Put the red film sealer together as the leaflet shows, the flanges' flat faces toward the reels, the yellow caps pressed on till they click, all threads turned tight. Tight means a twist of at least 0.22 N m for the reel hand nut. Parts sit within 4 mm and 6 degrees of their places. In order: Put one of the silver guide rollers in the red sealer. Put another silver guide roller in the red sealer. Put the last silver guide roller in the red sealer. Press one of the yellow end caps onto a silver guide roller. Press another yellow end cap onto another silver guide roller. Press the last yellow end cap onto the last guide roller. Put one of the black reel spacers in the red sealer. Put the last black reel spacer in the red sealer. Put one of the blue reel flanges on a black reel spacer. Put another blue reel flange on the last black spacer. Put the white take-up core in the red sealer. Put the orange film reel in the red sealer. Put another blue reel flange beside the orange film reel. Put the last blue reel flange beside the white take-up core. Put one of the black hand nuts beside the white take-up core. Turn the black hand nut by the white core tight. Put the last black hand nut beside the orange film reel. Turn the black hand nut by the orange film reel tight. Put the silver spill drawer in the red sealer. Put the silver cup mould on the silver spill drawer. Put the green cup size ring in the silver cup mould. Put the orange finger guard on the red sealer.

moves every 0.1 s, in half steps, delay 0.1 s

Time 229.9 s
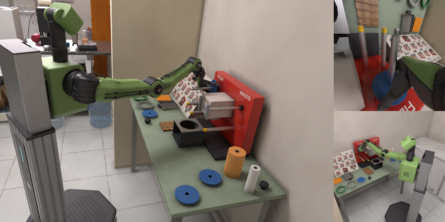C526 R580627593591542498471565570096t515489623i521601626m504603625r487598622e491606536

R508500506
R503498503
hold
hold
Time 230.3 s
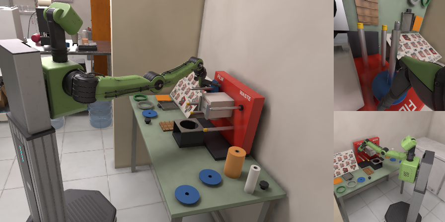C526 R581627593591542498471565570096t515489623i521602626m505603625r487597622e491603536

hold
hold
hold
hold
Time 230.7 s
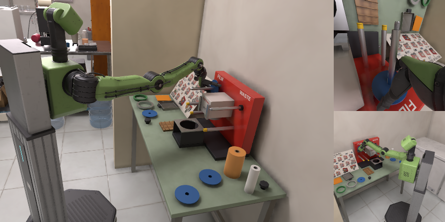C526 R581627593591542498471565570096t515489623i522602626m505603625r487597622e491602536

R502502501500500500500
hold
R502500501
hold
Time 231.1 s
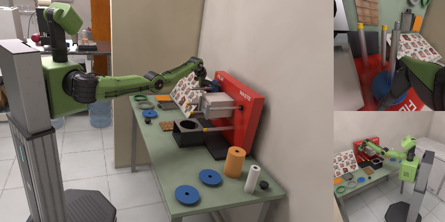C526 R581627593590543498471565570096t515489623i521602626m505603625r487597622e491602536

Rt499506502i499499501m500496501
Rt500502500i500499500m500499500
Rt500499500i500501500m500501500r500501500
Rt500499499i500503499m500502500r500503500
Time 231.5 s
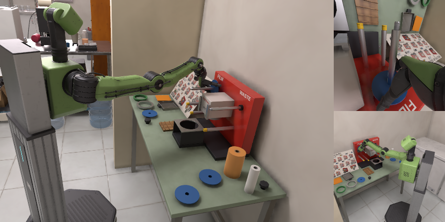C526 R581627593590543498471565570096t516487622i522601626m505604625r487597622e491602536

Rt499498499i500505499m500504500r500504500
Rt499497498i500506497m500505498r500506500
Rt499493496i500508496m500506497r500513497
Ri499506497m499505497
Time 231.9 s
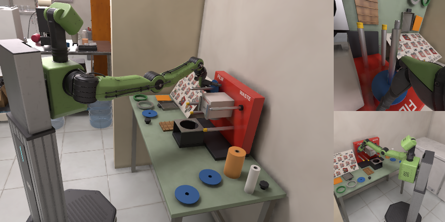C526 R581627593591542498471565570096t515482620i522608623m505610624r487606621e491602536

Rt500498499r500507497
Rt500501501
hold
Rt500501500
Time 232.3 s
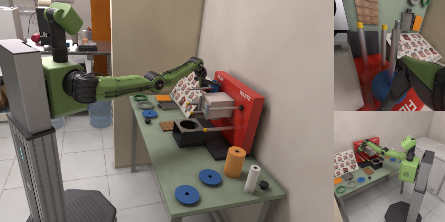C526 R581627593591542498471565570096t515481620i521611621m504613622r487613618e491602536

R497500501
R488494501
R476488500
R461478498502502501500
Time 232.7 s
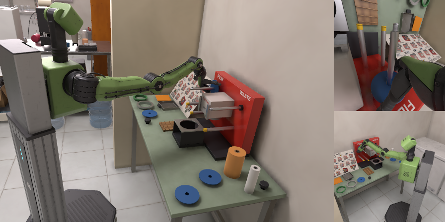C526 R580626594591542498471565570096t515482620i521611621m504613622r487613618e491604536

R450466493506506505500t500498499i500502499m500502499r500502499
R443452481514518513500
R440442467522532519500i500502499m500501499
R450444460527540523500
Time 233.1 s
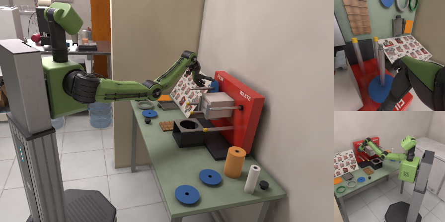C526 R567616590586550492475555580096t515480619i521613620m504614621r487615617e488615537

R462450459527546528500
R473456462526546529500
R481462469523544528500
R487468476520538524500
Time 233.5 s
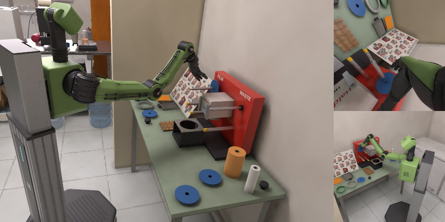C526 R559607582569569478496534594096t515480619i521614620m504614621r487615617e490612536

R492476483513530519500
R495488491506516511500
hold
R500500500500500500500
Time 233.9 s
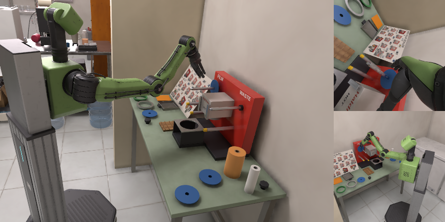C526 R557605579559577473506528596096t515480619i521614620m504614621r487615617e491608536

hold
R500500500 B500500499
B500500491
B500500477
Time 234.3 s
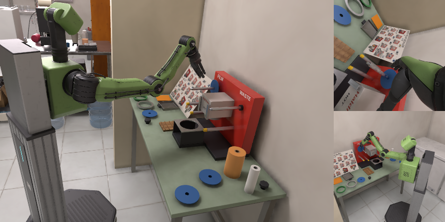C526 R558605578559576473507528596096t515480619i521614620m504614621r487615617e491608535

R501500498 B500500462
R502500496 B500500449
B500500440
R499498497 B500500433
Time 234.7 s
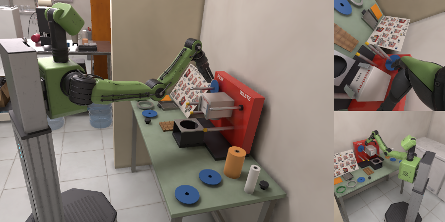C526 R567605551554576465521529594096t515480619i521614620m504614621r487615617e495608518

B500500428
B500500428
R500500500 B500500431
B500500437
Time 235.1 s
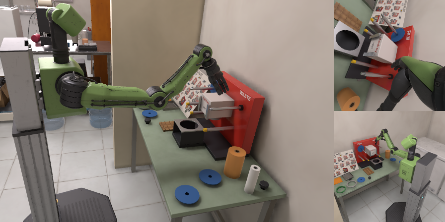C526 R573605510545576454540529587096t515480619i521614620m504614621r487615617e496608494

B500500447
R499500502 B500500459
R499500502 B500500473
R500500504 B500500487
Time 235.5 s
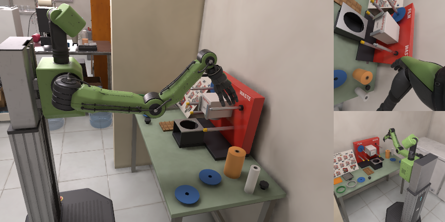C526 R573605485539576449551528581096t515480619i521614620m504614621r487615617e493608479

R500500504
hold
hold
hold
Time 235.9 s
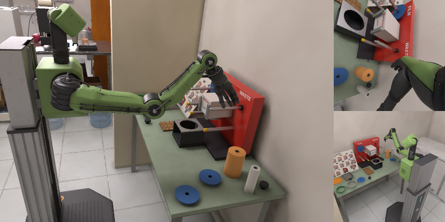C526 R573605485539576448552528581096t515480619i521614620m504614621r487615617e493608479

R500500500
R499502497502502501500
R502516477508516501500
R504536451515532500500
